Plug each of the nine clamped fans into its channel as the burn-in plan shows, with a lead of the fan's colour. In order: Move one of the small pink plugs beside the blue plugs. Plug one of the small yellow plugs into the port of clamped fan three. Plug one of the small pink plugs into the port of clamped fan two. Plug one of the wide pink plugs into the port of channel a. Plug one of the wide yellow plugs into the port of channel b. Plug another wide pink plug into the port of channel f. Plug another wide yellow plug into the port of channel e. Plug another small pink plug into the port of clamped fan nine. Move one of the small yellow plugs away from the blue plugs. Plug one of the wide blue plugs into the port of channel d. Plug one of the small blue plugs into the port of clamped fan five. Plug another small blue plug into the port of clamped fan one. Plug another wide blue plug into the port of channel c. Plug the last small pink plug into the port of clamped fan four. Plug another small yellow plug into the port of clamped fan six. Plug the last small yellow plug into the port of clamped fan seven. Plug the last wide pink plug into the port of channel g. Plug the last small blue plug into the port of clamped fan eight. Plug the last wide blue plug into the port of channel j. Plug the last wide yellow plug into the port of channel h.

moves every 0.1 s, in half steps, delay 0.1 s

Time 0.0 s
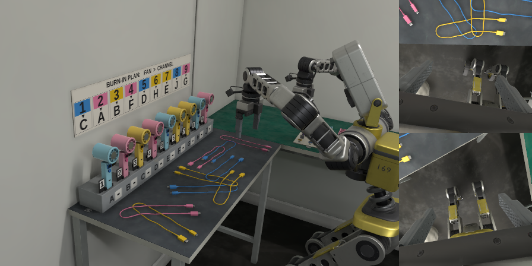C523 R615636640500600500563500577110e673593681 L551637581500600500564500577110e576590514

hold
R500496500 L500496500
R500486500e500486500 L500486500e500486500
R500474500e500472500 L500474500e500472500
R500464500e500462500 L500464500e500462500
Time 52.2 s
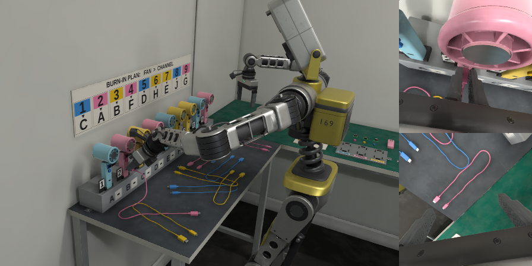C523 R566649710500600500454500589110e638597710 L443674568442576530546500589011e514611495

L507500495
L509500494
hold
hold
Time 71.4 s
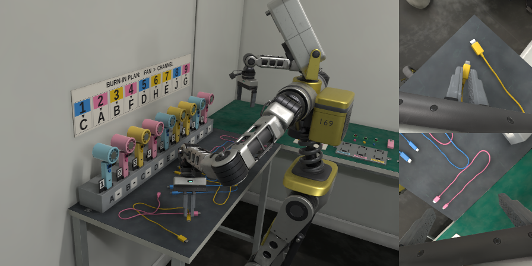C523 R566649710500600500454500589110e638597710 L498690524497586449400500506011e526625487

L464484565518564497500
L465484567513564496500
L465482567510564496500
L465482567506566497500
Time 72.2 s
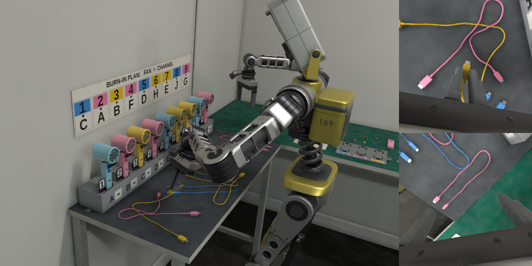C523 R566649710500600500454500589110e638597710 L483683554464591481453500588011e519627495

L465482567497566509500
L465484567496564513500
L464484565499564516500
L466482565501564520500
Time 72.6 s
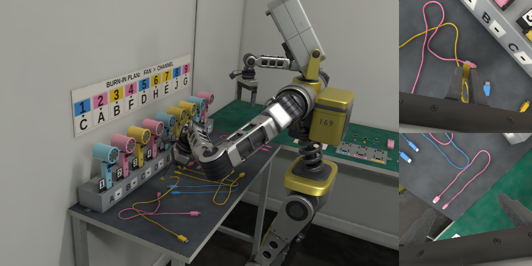C523 R566649710500600500454500589110e638597710 L475680567453588497495500600011e517628498

L468482560504560522500
L467486556503554520500
L466490548505542515500
L464492541506528509500
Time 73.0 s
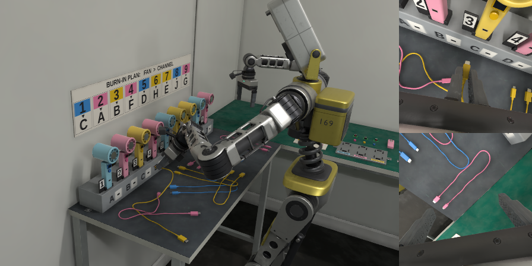C523 R566649710500600500454500589110e638597710 L467676582444579524540500592011e516627499

L462496529503514506500e487498516
L465498520
L478500512
hold
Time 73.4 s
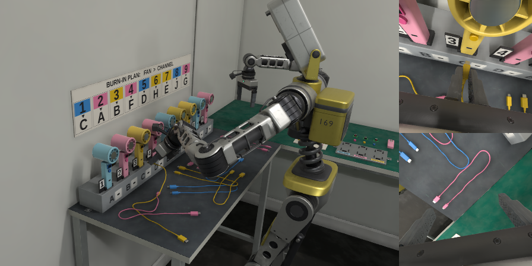C523 R566649710500600500454500589110e638597710 L461676587444578529546500589011e514627502

L500498498500500500500
hold
hold
L490498504500500498500
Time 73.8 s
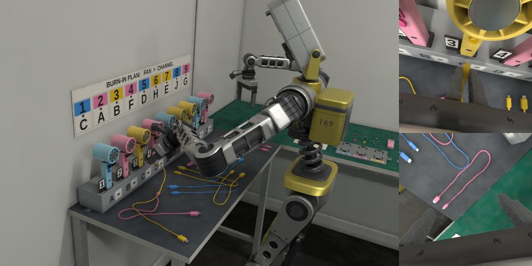C523 R566649710500600500454500589110e638597710 L460675587444578529546500589011e514627503

L481494507
L481496509
L487500506
L489502504
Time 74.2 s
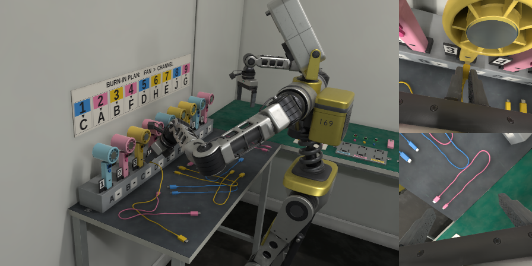C523 R566649710500600500454500589110e638597710 L457675588445578529546500589011e512628505

L490502504
L491502506
L489500506
L485500507
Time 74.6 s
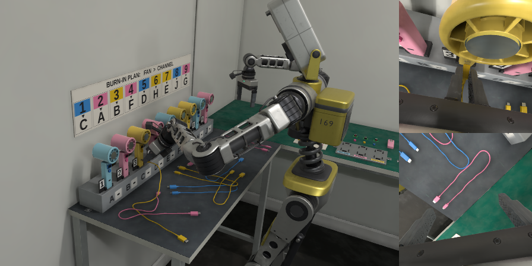C523 R566649710500600500454500589110e638597710 L455675589445579528546500589011e512628507

L483500509
L483500509
L481500509
hold
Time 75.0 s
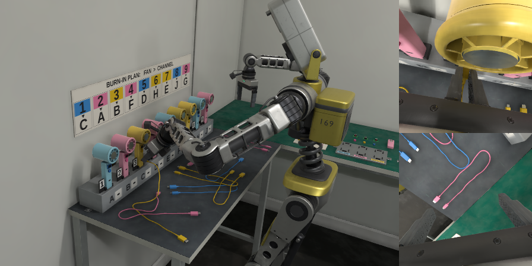C523 R566649710500600500454500589110e638597710 L454675590446579528546500589011e511628508

hold
L494500503
L500500500
L504500497
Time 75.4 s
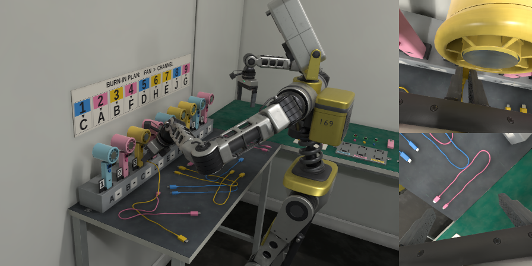C523 R566649710500600500454500589110e638597710 L454675590445579528546500589011e511628507

L506500497
hold
hold
L500500500500500500500
hold
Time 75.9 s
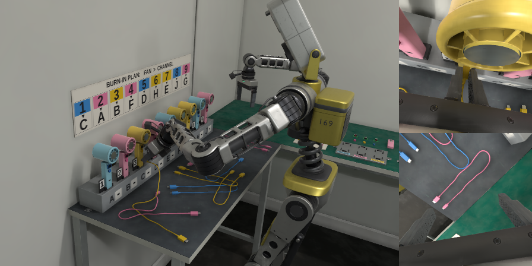C523 R566649710500600500454500589110e638597711 L454675590444578529546500589011e512628507

hold
hold
L502500498500500500513
hold
hold
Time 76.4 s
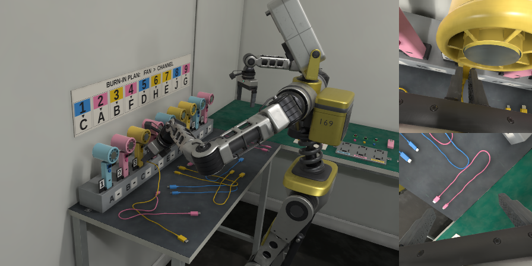C523 R566649710500600500454500589110e638597710 L454675590444578529546500589013e512628507

hold
L504494499
L511482494
L516470489500502498500
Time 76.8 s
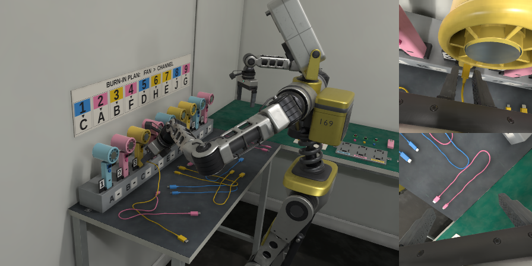C523 R566649710500600500454500589110e638597710 L454675589444578529546500589024e512628506

L522466486500508498500
L523474482498520498518
L519492479497536496500
L512506478495548495500
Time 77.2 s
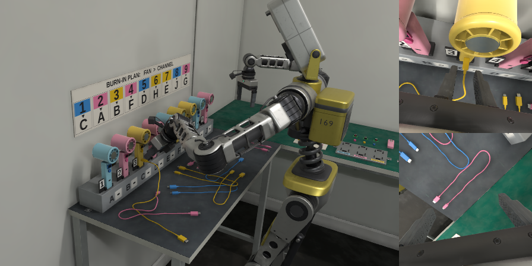C523 R566649710500600500454500589110e638597711 L459668586447579532553500585043e513624501

L512512474495556493500
L513510471495560493500
L513504469493562497500
L513504471491564497500
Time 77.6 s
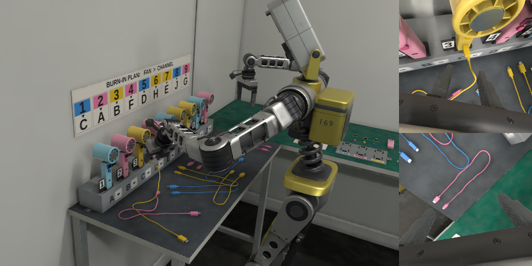C523 R566649710500600500454500589110e638597710 L462670579471583548585500552042e517617492

L513512471491564497500
L514528473491564497500
L514548473492564499500
L514562475492560499500
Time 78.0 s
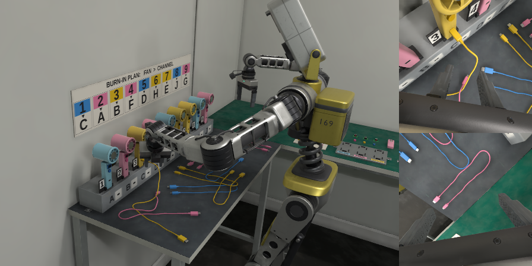C523 R566649710500600500454500589110e638597710 L465674573497586551600500506042e516618494

L512566478492550501500
L509558482494538501500
L506542487496526501500
L505524493498516500500
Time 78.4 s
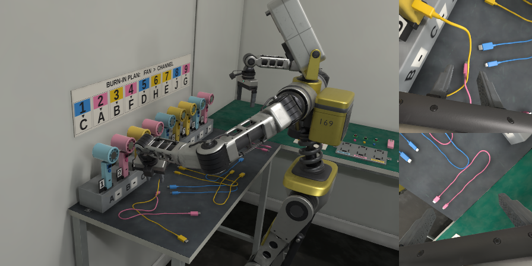C523 R566649710500600500454500589110e638597710 L467688569514588545596499472042e514624500

L501510496498508500500
L500502500
hold
L500500500
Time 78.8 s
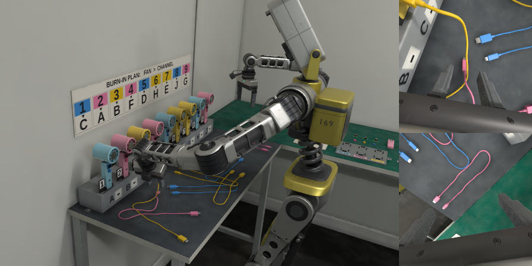C523 R566649710500600500454500589110e638597710 L468690568516588544594499467042e514624500

L498500500501498504460
L495502505499492508460
L493502507498486514469
L491504510499482518500
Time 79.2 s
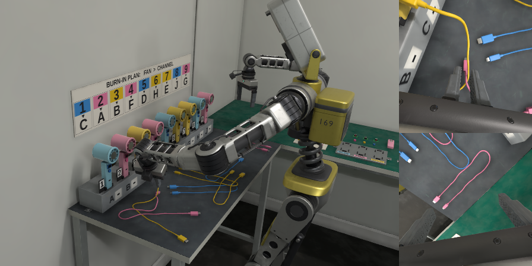C523 R566649710500600500454500589110e638597711 L467690568512589544595502469001e514624499

L490506510499480518500
L493512509496486515500
L497522507495492509500
L499530504494496503500e495504509
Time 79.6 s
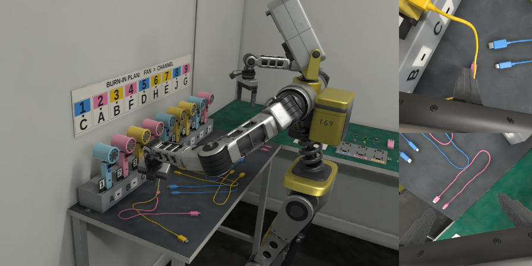C523 R566649710500600500454500589110e638597710 L465692570495590543597514481000e516623496

L502528502493498497522
L510514500494500489500
L516506497495500483500
L515502495495500483500
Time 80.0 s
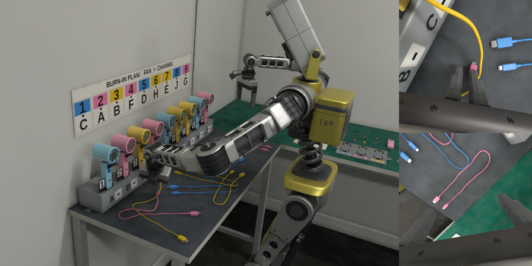C523 R566649710500600500454500589110e638597710 L466697571497592539598511482022e515625499

L514500498498502486500
L508500501499500492500
hold
L500500500
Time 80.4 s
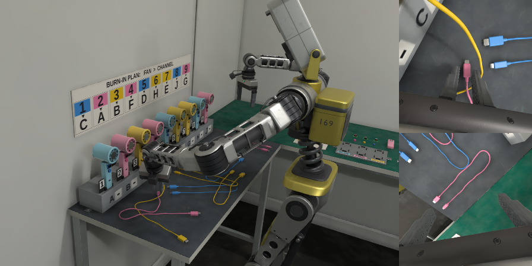C523 R566649710500600500454500589110e638597710 L469697571506593536598501482022e514625501

hold
L500500498502498500500
L502500500506488499500
L504502499508480499500
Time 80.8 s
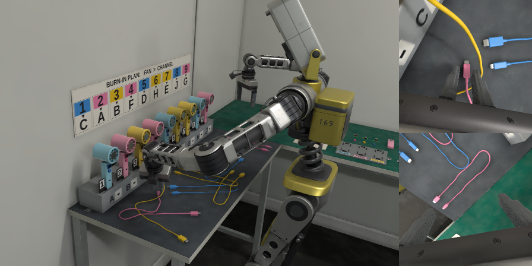C523 R566649710500600500454500589110e638597710 L469697570505592538599501484022e515625500

L504504499510476498500
L502508502510478498500
L503516504506488499500
L503520504502496502500
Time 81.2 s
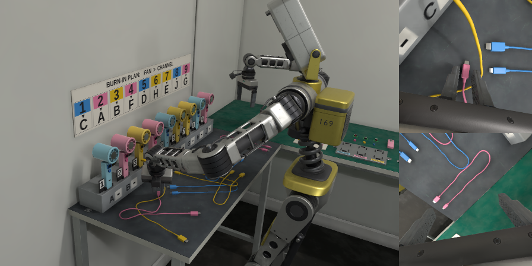C523 R566649710500600500454500589110e638597710 L470698571500590544600500500022e517625497

L500514502
L500504500500500500500
hold
L500500498500500500478
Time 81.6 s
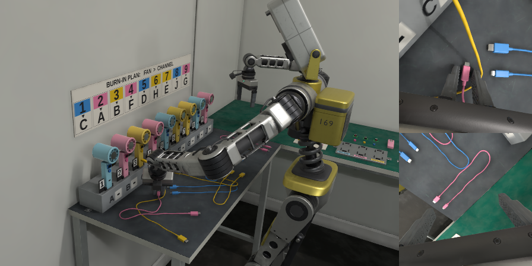C523 R566649710500600500454500589110e638597710 L470701571499589545600500501022e517626497

hold
L500500500
hold
hold
hold
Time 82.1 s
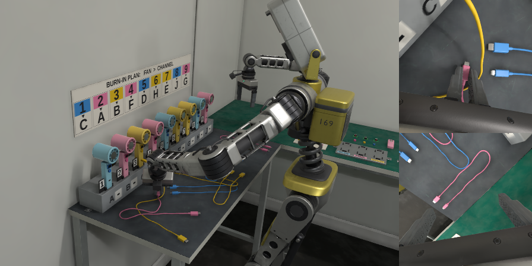C523 R566649710500600500454500589110e638597710 L470701571499589545600500501011e517626497

hold
hold
hold
L498500502
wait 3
L500488488
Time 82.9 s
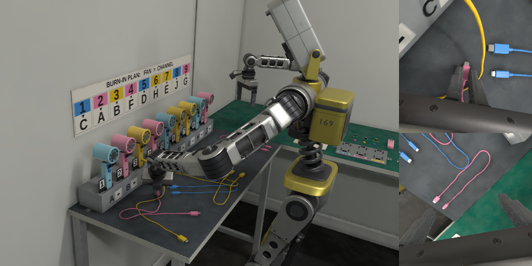C523 R566649710500600500454500589110e638597710 L470701571499589545600500501011e517626498

L499478472
L500476453
L500476441
L498464452502498500500
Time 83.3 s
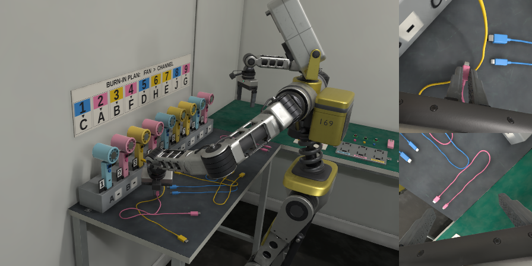C523 R566649710500600500454500589110e638597710 L470696562499589545600501502011e520621491

L495450470502490500500
L488458490504474499500
L480470501506458501500
L473474507509446503500
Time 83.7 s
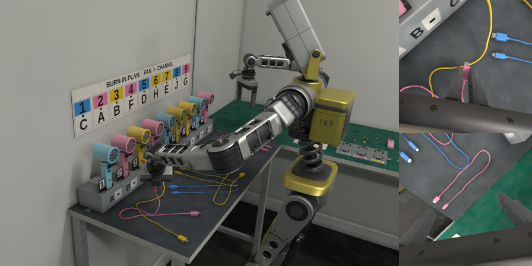C523 R566649710500600500454500589110e638597710 L467687558490588546598500521011e523615486

L469472507511438502500
L469470509511434504500
L469470509509432507500
L469472511509434507500
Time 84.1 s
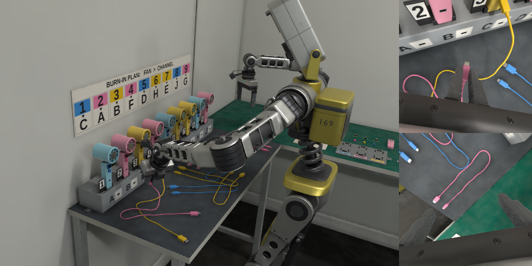C523 R566649710500600500454500589110e638597710 L461681560468585542580501559011e524613485

L469474511507438505500
L466480512505452505500
L462486515503468506500e478518526
L460494517502484502500
